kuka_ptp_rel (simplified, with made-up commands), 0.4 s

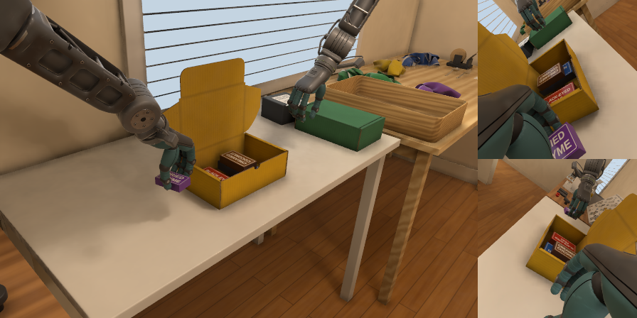R joints -45 80 -37 118 -31 7 37, 74 -278 868, 2 6 -100, 18 98 7, 29, tips 15 25 124, 21 69 125, 4 69 125, -13 69 122. L joints 16 67 -98 117 -18 -15 28, 117 185 835, 9 1 -100, -14 99 0, 37, tips 15 -20 124, 21 -72 126, 4 -72 125, -12 -71 122. Torso joints 637. Base. Camera -450 680 1271, 56 -69 -46, -77 -64 4

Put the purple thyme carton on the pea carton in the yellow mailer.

R: GRIP(29.4)
L: PTP_REL {A1 8.69, A2 -9.34, A3 -7.83, A4 2.33, A5 10.76, A6 -9.17, A7 -9.59}
L: GRIP(22.1)
